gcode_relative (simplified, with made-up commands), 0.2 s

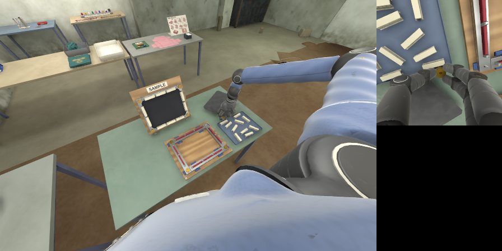R 634 -572 90, 1 2 -100, 20 98 3, 13, tips 0 -18 176, 15 18 177, -15 18 177. Base. Camera 124 -39 869, 56 -23 -80, -39 -92 0

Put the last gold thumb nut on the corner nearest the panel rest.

G91 G1 X3.2 Y22.1 Z0.2 A0.0 B0.2 C16.2 S0.6
